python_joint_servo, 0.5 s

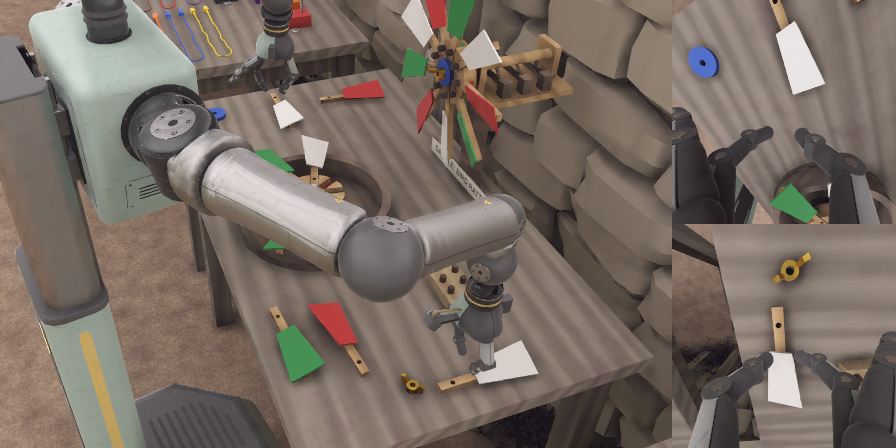R joints 104 77 -123 100 -69 2 31, 438 -487 65, 0 4 -100, 15 99 4, 24, tips 0 -22 145, 23 102 130, 0 20 147, -23 102 129. L joints 117 51 -134 95 -71 15 -90, 521 400 141, -6 5 -100, 78 -63 -8, 24, tips 0 22 145, 23 -101 131, 0 -20 146, -23 -102 129. Torso joints 748. Base. Camera -196 -1090 1049, 40 66 -63, 86 -51 1
right.servo_j([1.809, 1.336, -2.141, 1.738, -1.210, 0.039, 0.541])
right.gripper.move(0.024)
right.move_thumb(0.000, -0.022, 0.145)
right.move_index(0.023, 0.102, 0.130)
right.move_middle(0.000, 0.020, 0.147)
right.move_ring(-0.023, 0.102, 0.129)
left.servo_j([2.045, 0.887, -2.345, 1.652, -1.234, 0.261, -1.565])
left.gripper.move(0.024)
left.move_thumb(0.000, 0.022, 0.145)
left.move_index(0.023, -0.101, 0.131)
left.move_middle(0.000, -0.020, 0.146)
left.move_ring(-0.023, -0.102, 0.129)
torso.move(0.748)
base.move(0.000, 0.000, 0.000)

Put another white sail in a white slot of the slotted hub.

right.servo_j([1.769, 1.331, -2.150, 1.700, -1.160, 0.031, 0.524])
right.gripper.move(0.023)
right.move_thumb(0.000, -0.021, 0.145)
right.move_ring(-0.023, 0.102, 0.130)
left.move_thumb(0.000, 0.021, 0.145)
left.move_index(0.023, -0.104, 0.128)
